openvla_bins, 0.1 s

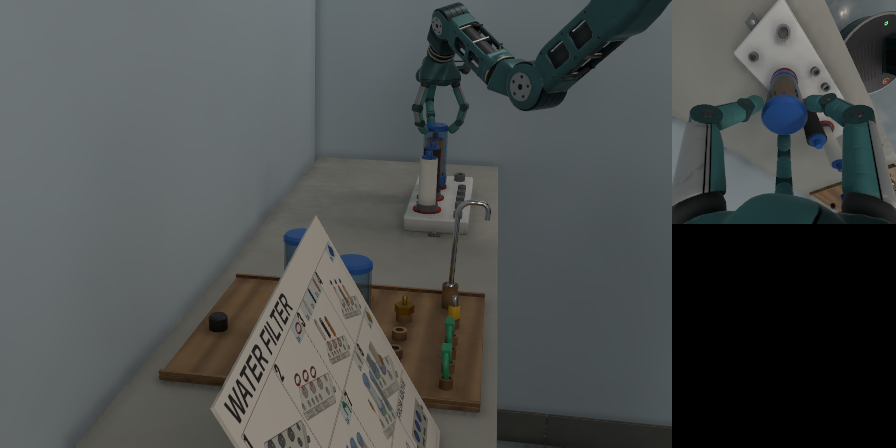R 221 -219 1900, -1 95 31, 17 31 -94, 55, tips 0 -36 152, 32 18 152, -31 18 153. Base. Camera 554, 1 -95 -31

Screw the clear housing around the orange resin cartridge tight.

128 128 128 128 135 130 65 128 128 128 127 127 127 130 127 127 128 128 128
